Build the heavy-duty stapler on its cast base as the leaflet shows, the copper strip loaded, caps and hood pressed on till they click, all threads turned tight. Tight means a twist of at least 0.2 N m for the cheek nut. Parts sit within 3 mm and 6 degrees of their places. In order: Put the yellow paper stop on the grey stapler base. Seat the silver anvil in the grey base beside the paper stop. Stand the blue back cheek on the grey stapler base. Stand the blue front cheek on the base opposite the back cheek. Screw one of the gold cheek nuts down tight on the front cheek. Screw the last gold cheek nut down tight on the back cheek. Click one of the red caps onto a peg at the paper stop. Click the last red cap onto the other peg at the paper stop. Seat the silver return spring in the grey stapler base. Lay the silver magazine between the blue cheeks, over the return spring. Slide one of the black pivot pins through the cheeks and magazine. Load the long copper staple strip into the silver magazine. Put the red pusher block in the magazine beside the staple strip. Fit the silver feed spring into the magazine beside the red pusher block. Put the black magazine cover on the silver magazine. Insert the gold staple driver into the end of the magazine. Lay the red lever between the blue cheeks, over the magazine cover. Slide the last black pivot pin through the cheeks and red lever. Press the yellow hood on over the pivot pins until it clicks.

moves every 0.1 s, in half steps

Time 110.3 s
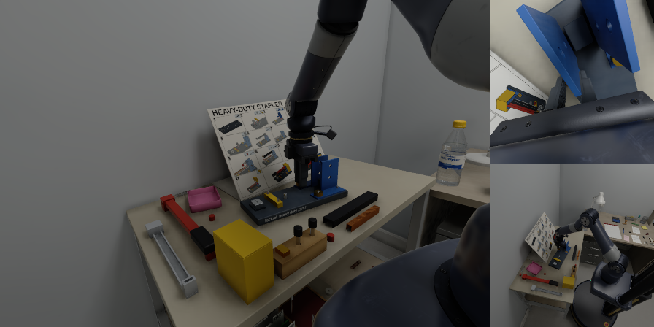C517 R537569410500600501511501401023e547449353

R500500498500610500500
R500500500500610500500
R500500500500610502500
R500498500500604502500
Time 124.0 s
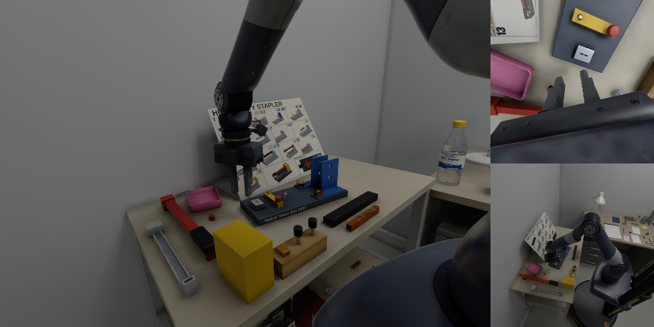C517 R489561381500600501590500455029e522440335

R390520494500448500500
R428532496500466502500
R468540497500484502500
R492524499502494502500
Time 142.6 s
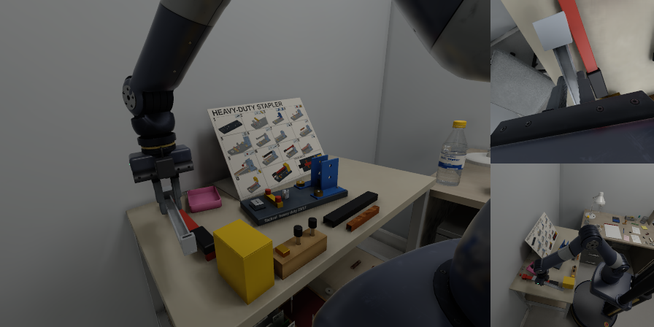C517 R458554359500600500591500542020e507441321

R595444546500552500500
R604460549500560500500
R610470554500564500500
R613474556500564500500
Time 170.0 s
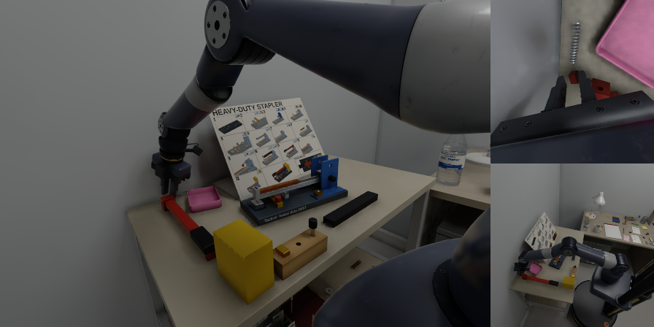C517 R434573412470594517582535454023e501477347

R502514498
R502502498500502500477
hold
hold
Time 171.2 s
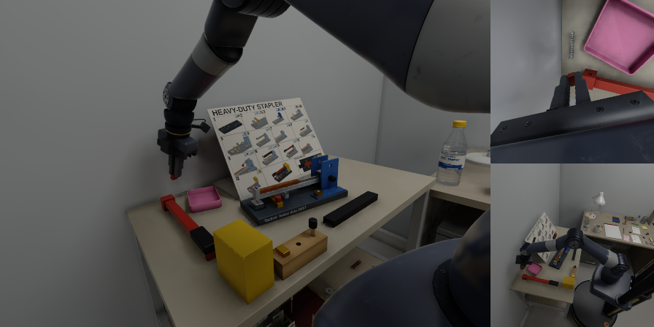C517 R442555411472595518579533449011e508461343

R615466484491520493500
R626484483491522493500
R630496484489522490500
R632498482489524490500
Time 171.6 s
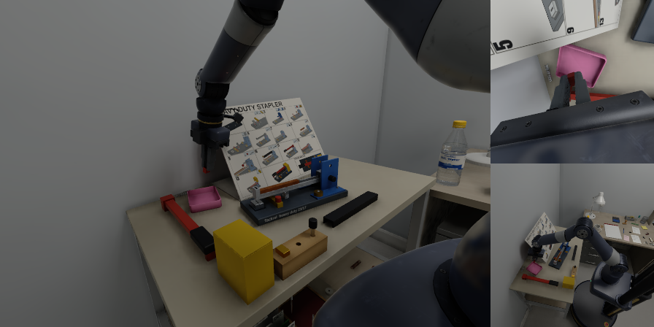C517 R472550407481597514571523433011e520447341

R634498481489524490500
R632498480491522491500
R632498482491522491500
R632498482489524490500
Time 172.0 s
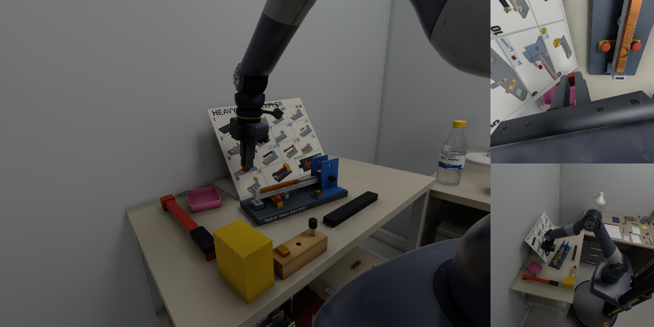C517 R500550403490599510559514421011e532439339

R630500482489524490500
R630500482491522491500
R626502481491522491500
R613508484491520491500
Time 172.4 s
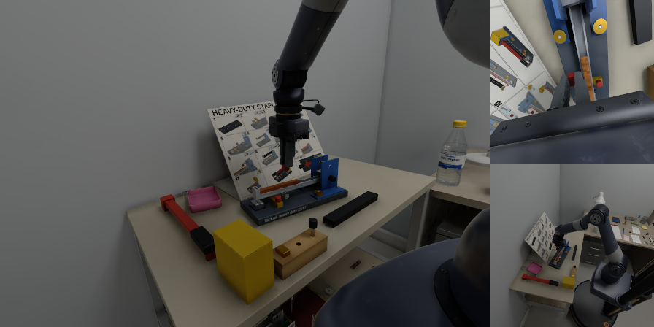C517 R528550399497600504545505411011e544434338

R574524488495512495500
R535536495496506497500
R512526498
hold
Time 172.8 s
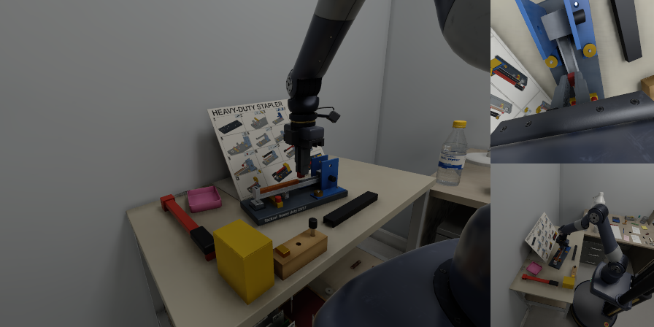C517 R535556399499600502541502409011e547436341

hold
hold
R500500500498498500500
R500500498490492503500
R500502498488492502500
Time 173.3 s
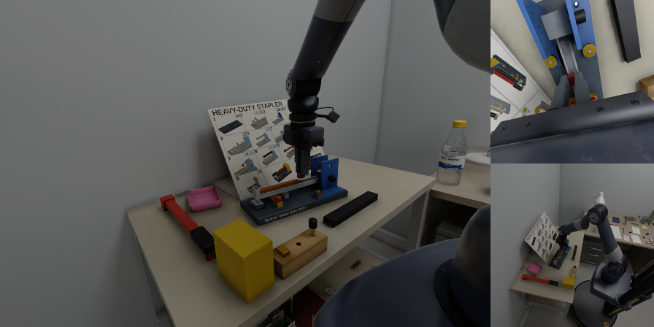C517 R535556398499600500543501410011e548437342

R500506498494496501500
R500508498
R500510498
R500510498
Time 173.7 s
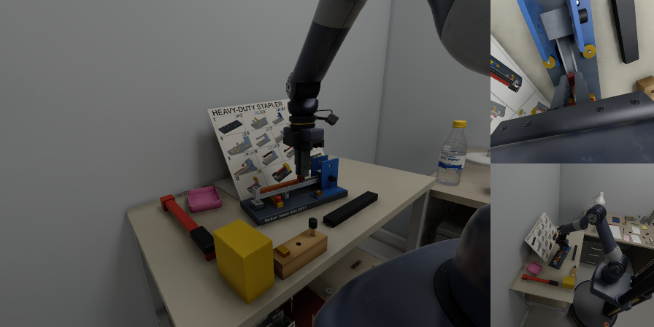C517 R535558398498600496545497411011e547438344

R498508498
R498508498
R500498498
hold
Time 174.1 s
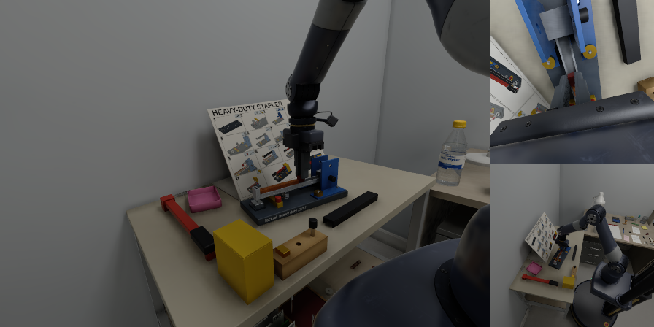C517 R535558398498600496545497411011e547439344

hold
hold
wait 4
R500496498
R500496498500500498500
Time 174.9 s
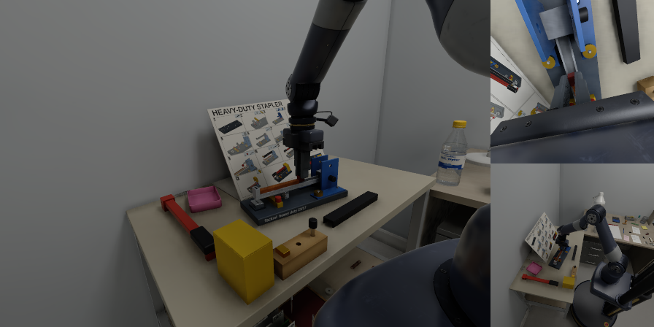C517 R535558398498600496545497411011e547439344

R500498498503500494500
R498500498503500494500
R498500498503498494500
R500502498
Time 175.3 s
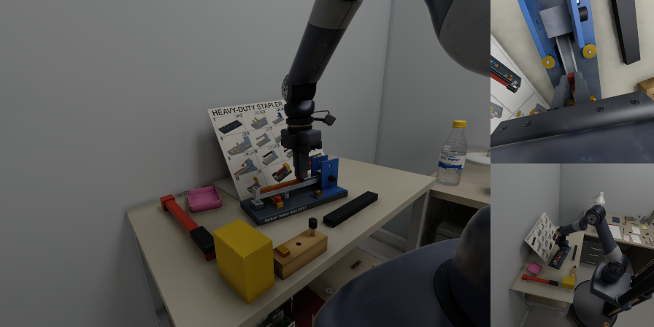C517 R534558398502600497546497411011e546438343

R502504498
R502506500
R502498498
hold
hold
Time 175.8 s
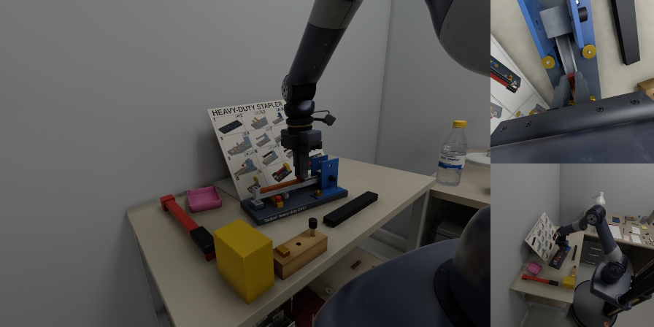C517 R534559398503600498546497411011e546438343

R500500500
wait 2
R500502498
R502506498
R502510498
R500500500
R500498498
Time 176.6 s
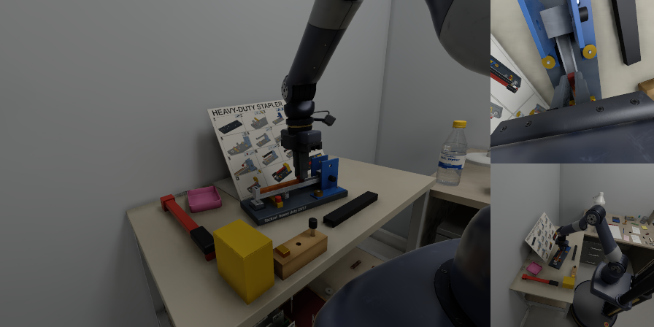C517 R534559398503600498546497411011e546439344

hold
R502500498
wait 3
R500498498
hold
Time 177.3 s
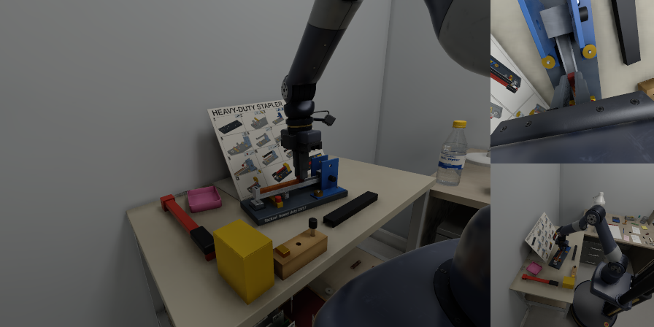C517 R534559398503600498546497411011e546438343

R502498498502502500500
R504498499504504501500
R504498499506506503500
R502498498504508503500
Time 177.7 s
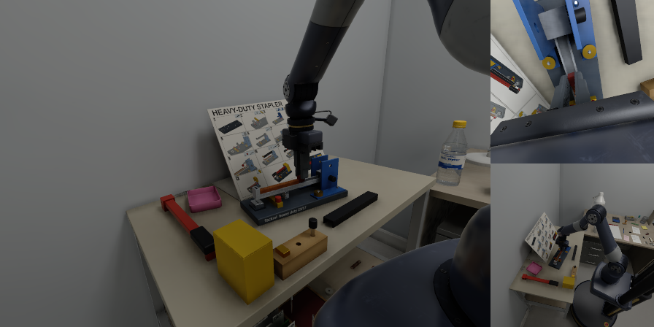C517 R535558398502600500544499410011e546438343

R502500498
R502504498502502500500
R502508498
R502508498
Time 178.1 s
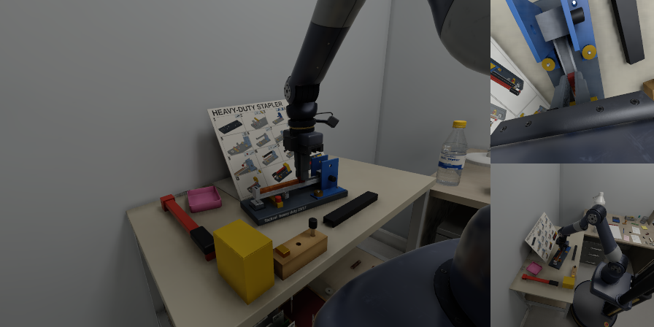C517 R535560398501600501541501409011e546438343

R500508498
R500508498
hold
R500498498
hold
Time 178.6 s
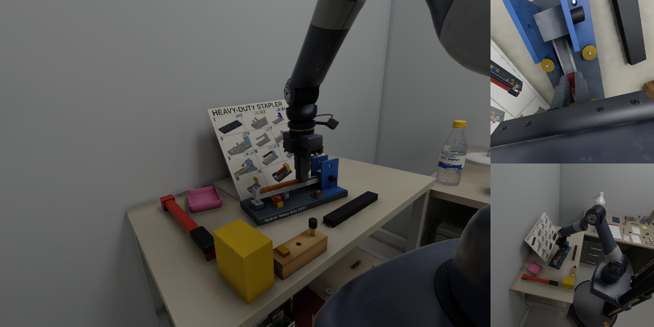C517 R535561398501600501541501409011e546438343

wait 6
R498498498
hold
hold
hold
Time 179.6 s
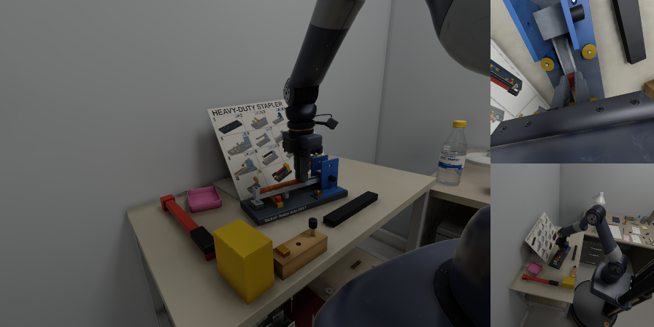C517 R534560398501600501541501409011e546438343

R502500498500500500510
R502500498500500500508
hold
R500498500
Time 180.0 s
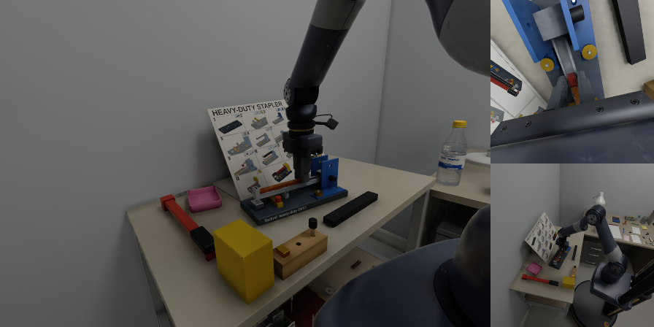C517 R534561398501600501541501409019e546438343

R498490500500498500500
R492470499500496500500
R474456498502486500540
R436468499506464499540
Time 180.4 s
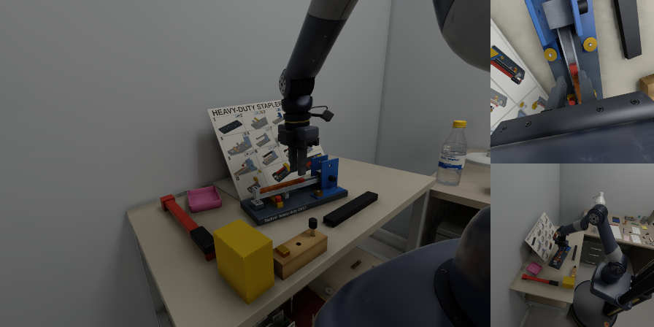C517 R530554398501600503549502413027e545436340

R401488502510444497540
R383502502510436497539
R381506501510434497500
R380506503510434497500
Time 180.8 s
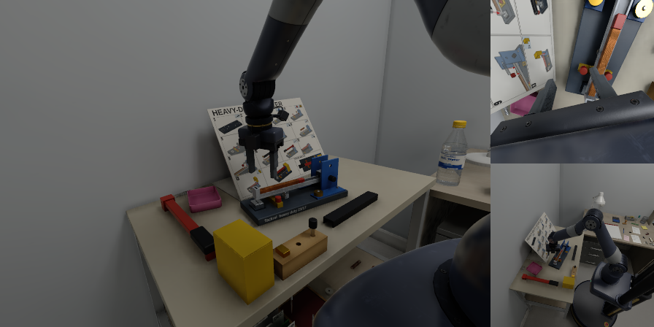C517 R504555398501599511584505446063e533437338

R384506506510436497500
R383508512510434499500
R386510518510434499500
R389512525510436499500
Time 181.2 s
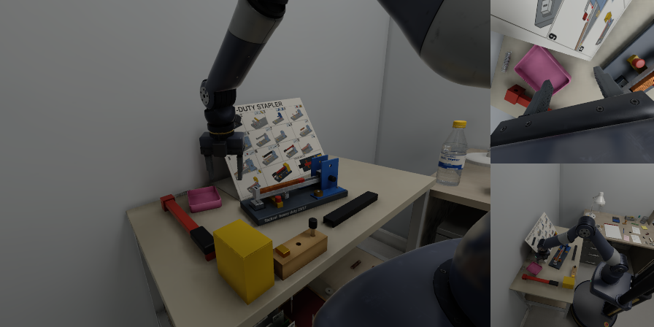C517 R481556401496598517599506488071e521444338

R392512535510436497500
R393514545510434497500
R397518554510436499500
R403522557510438499500
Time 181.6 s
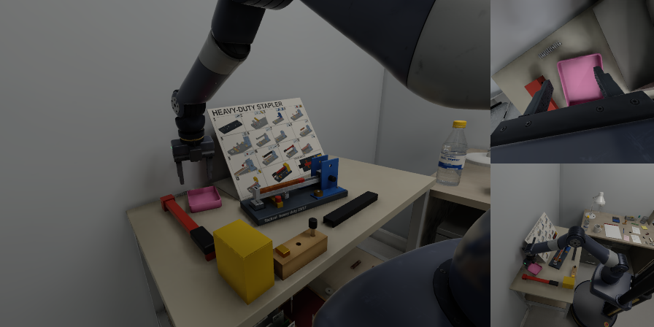C517 R455561412488597521591502542071e510459343

R416526553508446499500
R446532537506466501500
R475534521504486503500
R495520509
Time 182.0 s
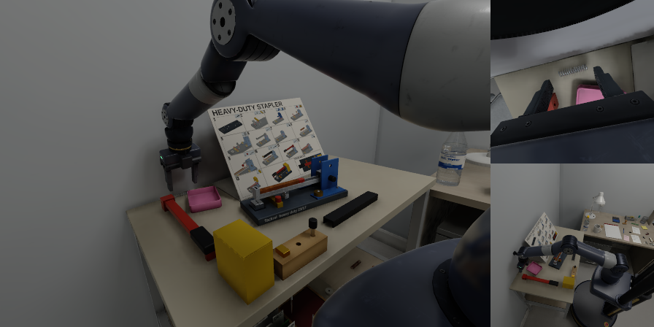C517 R444568419484596521579500561071e504475348

R502504502
R504496501500500500500
hold
hold
hold
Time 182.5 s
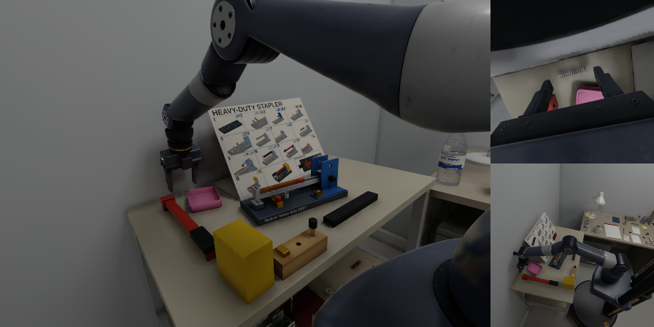C517 R444568419484596521579500561071e504476348

R500514502500502500500
R497530504
R497534504
R497526506
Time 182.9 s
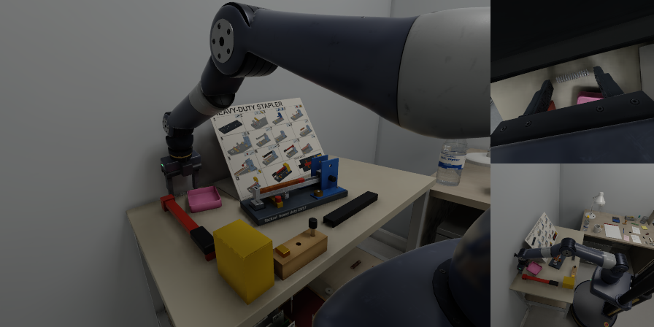C517 R443574420485597521580500560071e503481349

R499514504
R502504500500502500496
hold
R502498498502500502496
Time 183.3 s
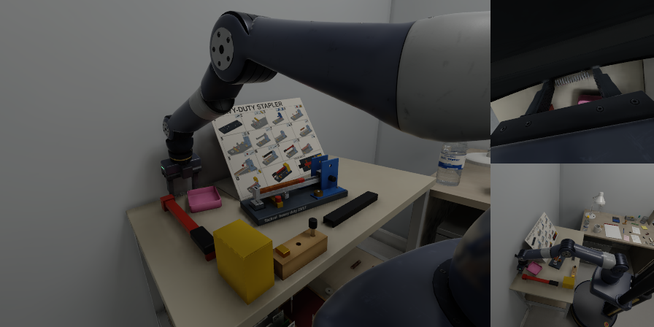C517 R443575421485596521580500560066e502484350

R502498498502500502496
R502496498500500500500
R502496500500500500496
R502498500
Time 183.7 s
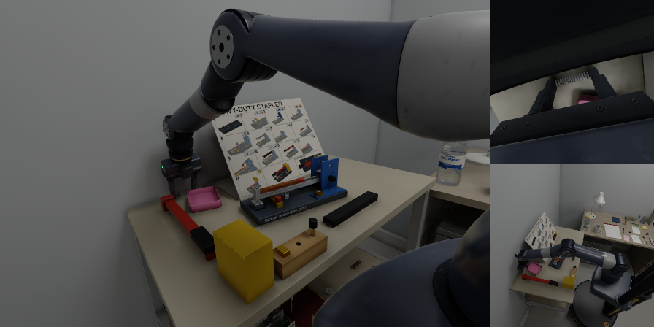C517 R443575421484596522580500560059e502483350

R502498498500500500496
hold
R502498498500500500496
R504494499
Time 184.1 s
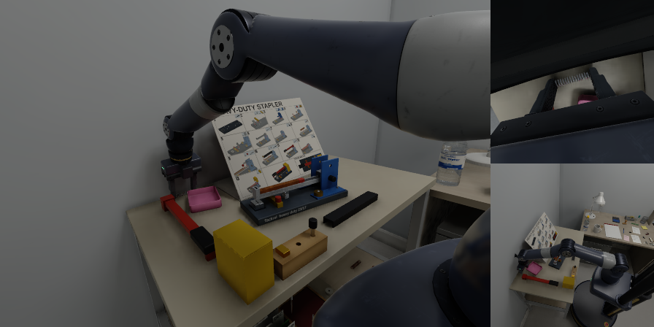C517 R443575420484596522580500560057e502483350

R509476491
R519456482
R542450460
R568460437
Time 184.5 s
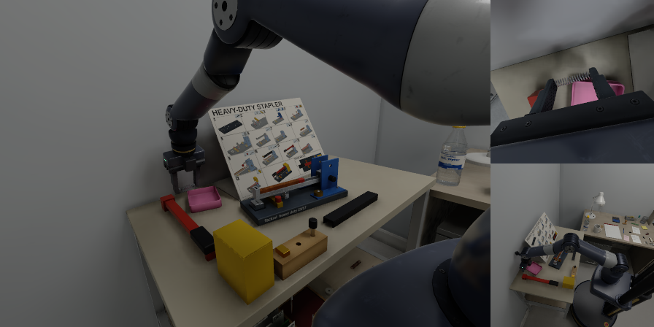C517 R449567414484596522580500560057e505471347

R578474418500502500500
R578488408
R572498403500502500500
R571504401
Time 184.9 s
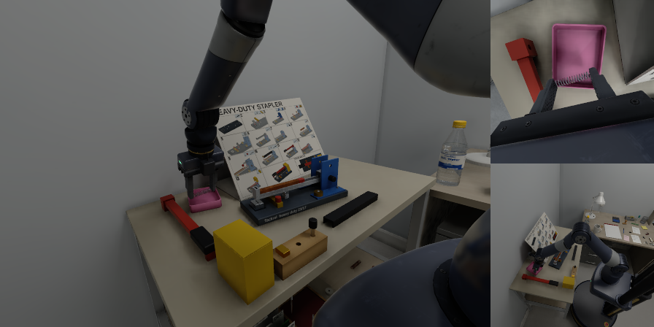C517 R465565395484596523581500558057e512450338

R569508409
R567514425496502497500
R547526454
R523534481
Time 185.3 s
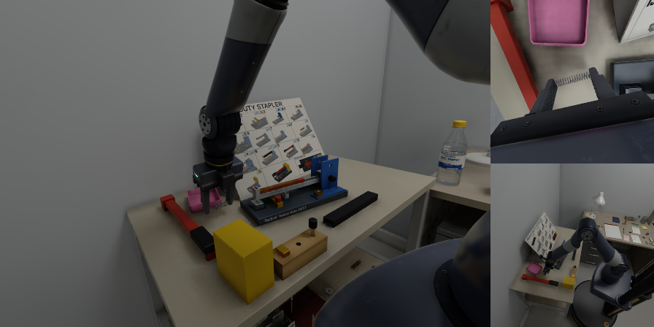C517 R477570381485596522582500558057e516442333

R509524493
hold
R502500498
hold
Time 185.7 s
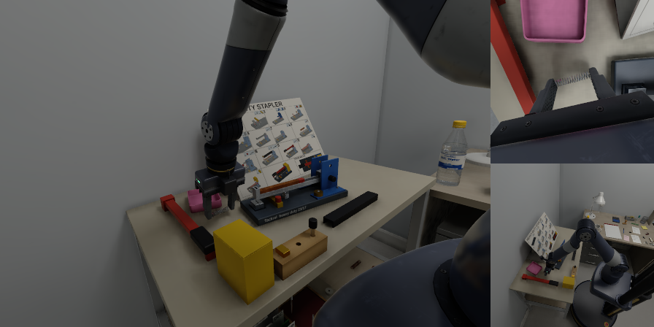C517 R477572381485596522582500558057e515444334

hold
R502502500
R502506500
R500508500
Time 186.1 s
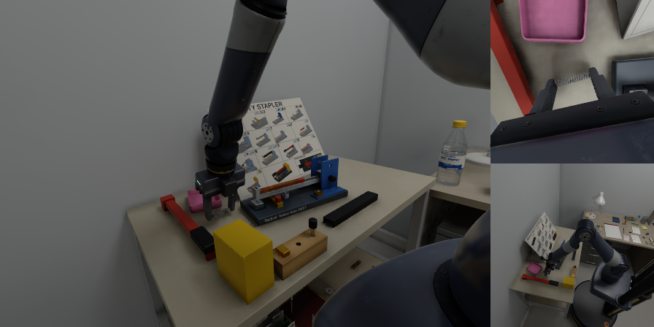C517 R477573381485596522582500558057e515445335

R500508500502500500500
R502508500
R502508498
R502508498
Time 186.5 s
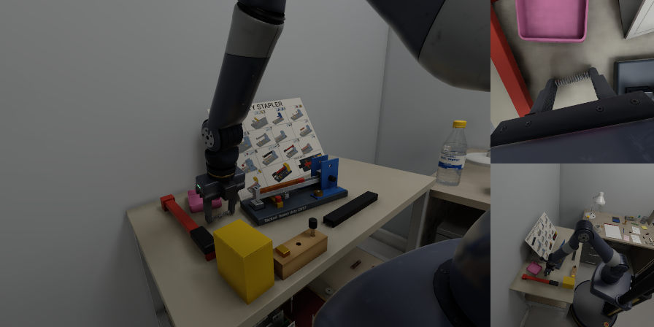C517 R477575381485596522582499558057e514446335

R502508500
R502498498
hold
R502498500
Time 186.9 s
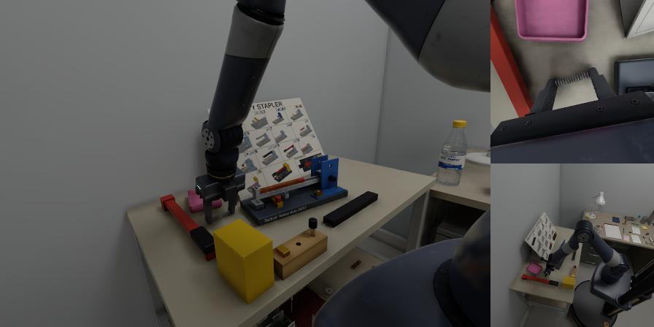C517 R477575381485596522582499558057e514446335

hold
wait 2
R500498498500500500511
hold
R502498500
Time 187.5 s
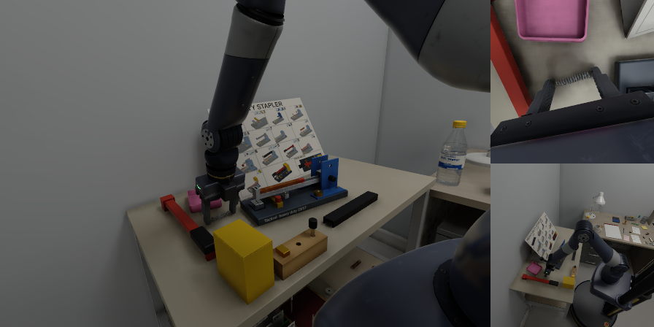C517 R477575381485596522582499558065e514446336

hold
hold
R502482498500502500500
R502458498500506500496
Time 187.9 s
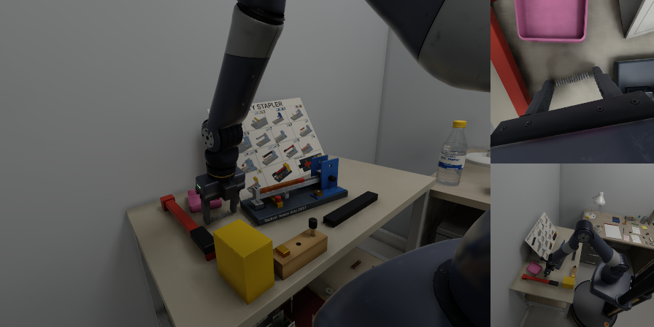C517 R477575381485596522582499558068e514446335

R500450498496522501500
R500462498492544503496
R500478498490560503496
R500488498488564502496
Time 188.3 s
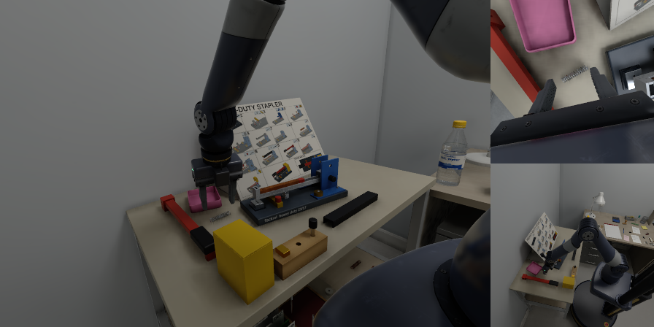C517 R477566381490597521595503531060e516441331

R500490498488566502496
R500492498488566502496
R499494496488564502496
R499494496488566502496
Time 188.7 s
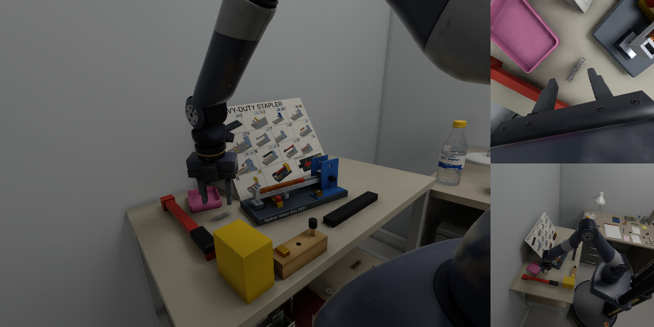C517 R477565381497599515599505487052e515442332

R499492496487566504496
R500490498489564505496
R498492498490564503496
R497494495488562502496
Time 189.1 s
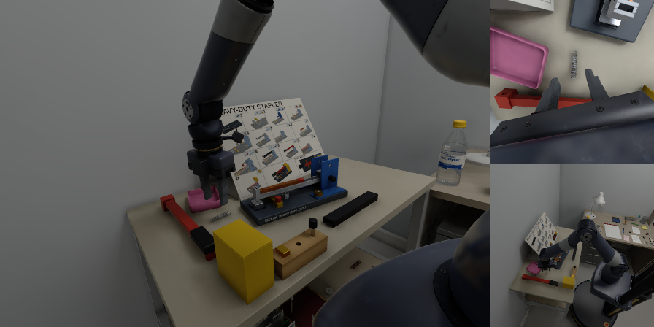C517 R476563380500600506577504436044e515444333

R499510496490550503496
R502530498496530501496
R502530498498514500496
R502514500500504500496
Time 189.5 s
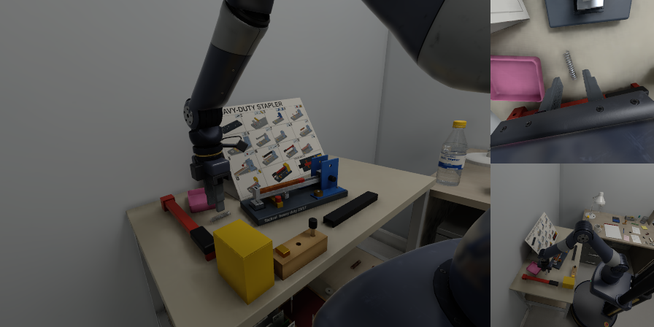C517 R476568379500600501558500418036e513447336

R502500500500500502496
R502498498500498502496
R502498498500500500496
R500498498500500500496
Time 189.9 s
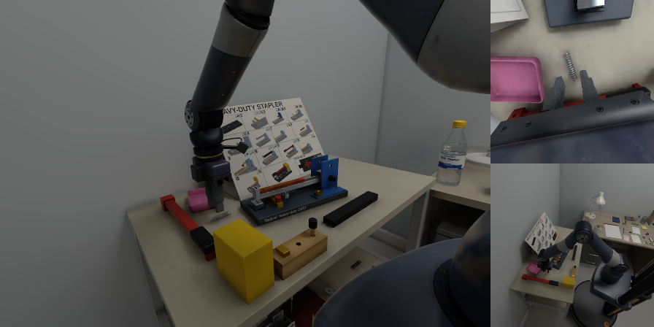C517 R476568380500600500558500418028e513448336

R500498500500500500497
R502508500
R502524498
R502532498
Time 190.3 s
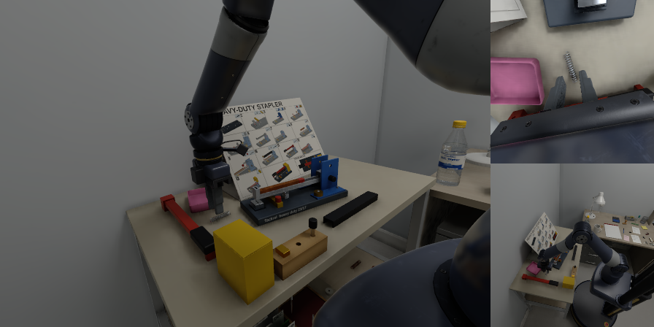C517 R475571380500600500558500418025e512449337

R502530498
R502522498
R502508498502500500496
hold
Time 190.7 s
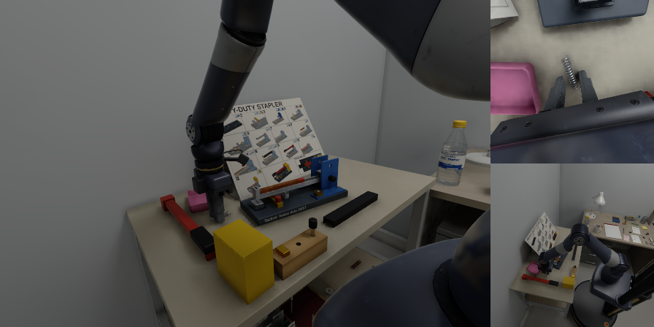C517 R475576380500600501558501418022e511452338

R502498498500500500496
hold
R502498500500500502496
hold
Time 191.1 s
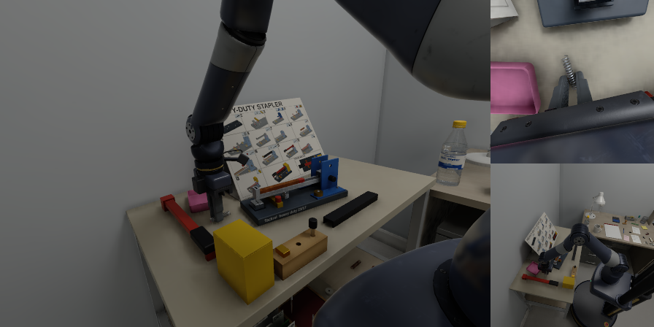C517 R475576380500600501558501418014e511452339

R502498498500500500496
hold
R502498498500500500497
hold
hold
